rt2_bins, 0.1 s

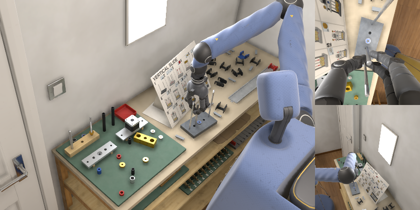R 558 -296 994, -7 -4 -100, -99 -9 7, 0, tips 0 -12 177, 15 13 178, -15 4 175. Base. Camera -219 916 2334, 47 -56 -68, -73 -69 6

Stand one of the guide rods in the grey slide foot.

0 128 128 127 130 127 128 255 128 128 128 128 128 128 128 128 128 128 128 128
